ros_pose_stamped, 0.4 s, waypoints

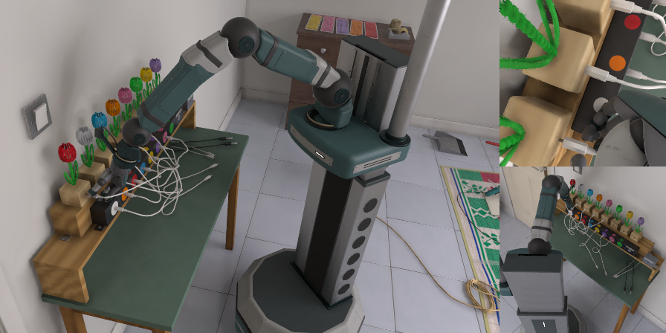R 754 -103 241, 83 23 -51, -39 -42 -82, 10, tips 17 29 106, 18 65 107, 7 43 71. Base. Camera 877 855 1040, -44 -68 -59, -86 50 7
pose: {position: {x: 0.7544, y: -0.1032, z: 0.2414}, orientation: {x: -0.764, y: 0.414, z: -0.356, w: 0.344}}
gripper: {position: 0.0097}
thumb: {thumb_x: 0.0165, thumb_y: 0.0293, thumb_z: 0.1062}
index: {index_x: 0.0176, index_y: 0.0650, index_z: 0.1074}
middle: {middle_x: 0.0065, middle_y: 0.0431, middle_z: 0.0710}
base: {forward: 0.0000, left: 0.0000, turn_left: 0.000}

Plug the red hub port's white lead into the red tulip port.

pose: {position: {x: 0.7544, y: -0.1031, z: 0.2414}, orientation: {x: -0.764, y: 0.415, z: -0.356, w: 0.343}}
gripper: {position: 0.0029}
thumb: {thumb_x: 0.0181, thumb_y: 0.0339, thumb_z: 0.1061}
index: {index_x: 0.0186, index_y: 0.0595, index_z: 0.1074}
middle: {middle_x: 0.0065, middle_y: 0.0438, middle_z: 0.0737}
